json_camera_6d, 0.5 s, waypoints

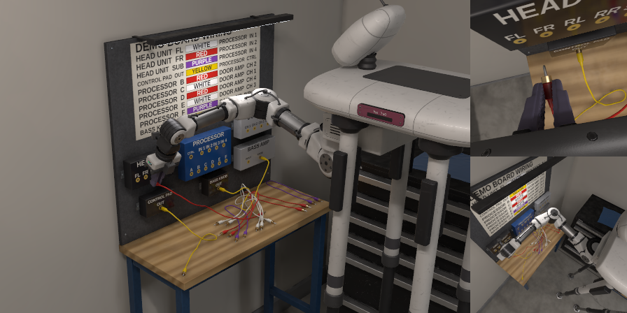R -263 83 2072, -31 72 62, 70 -26 66, 11. Camera 1117, 0 -93 -38
{"arm": {"position": [-0.263, 0.083, 2.072], "rotation": [-0.639, -0.642, 0.424, 0.703, -0.263, 0.661], "gripper": 0.011}}

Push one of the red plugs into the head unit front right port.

{"arm": {"position": [-0.269, 0.078, 2.084], "rotation": [-0.637, -0.643, 0.426, 0.705, -0.261, 0.659], "gripper": 0.000}}
